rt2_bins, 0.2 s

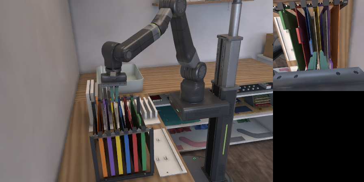R 555 264 332, 6 0 -100, 100 0 6, 7. Base. Camera 592 1194 766, -14 -91 -40, -98 17 -5

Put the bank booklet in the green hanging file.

0 132 92 133 128 128 128 235 128 128 128
